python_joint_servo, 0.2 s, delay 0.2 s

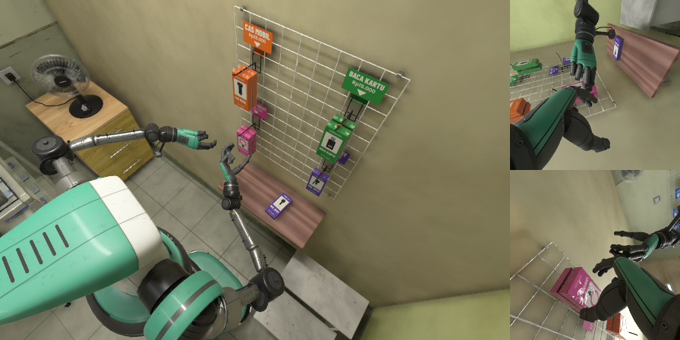R joints 44 22 -74 97 -83 -32 20, 531 110 269, 91 5 42, -6 100 2, 77, tips 15 1 125, 24 93 126, 7 93 125, -10 41 64, -22 39 58. L joints 102 93 -108 124 106 -18 -93, 489 271 265, 87 3 -50, -4 100 -1, 76, tips 15 -1 125, 23 -92 126, 6 -92 126, -10 -40 66, -21 -39 59. Torso joints 376. Base. Camera 101 -342 1131, 40 34 -85, 66 -75 1
right.servo_j([0.766, 0.376, -1.288, 1.688, -1.451, -0.553, 0.353])
right.gripper.move(0.077)
right.move_thumb(0.015, 0.001, 0.125)
right.move_index(0.024, 0.093, 0.126)
right.move_middle(0.007, 0.093, 0.125)
right.move_ring(-0.010, 0.041, 0.064)
right.move_little(-0.022, 0.039, 0.058)
left.servo_j([1.772, 1.626, -1.886, 2.172, 1.849, -0.320, -1.624])
left.gripper.move(0.076)
left.move_thumb(0.015, -0.001, 0.125)
left.move_index(0.023, -0.092, 0.126)
left.move_middle(0.006, -0.092, 0.126)
left.move_ring(-0.010, -0.040, 0.066)
left.move_little(-0.021, -0.039, 0.059)
torso.move(0.376)
base.move(0.000, 0.000, 0.000)

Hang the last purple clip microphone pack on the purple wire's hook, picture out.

right.servo_j([0.692, 0.469, -1.299, 1.927, -0.930, -0.607, -0.023])
right.move_ring(-0.010, 0.040, 0.066)
right.move_little(-0.021, 0.039, 0.059)
left.servo_j([1.772, 1.624, -1.886, 2.170, 1.848, -0.320, -1.623])
left.move_thumb(0.015, -0.002, 0.125)
left.move_middle(0.006, -0.093, 0.126)
left.move_ring(-0.010, -0.041, 0.065)
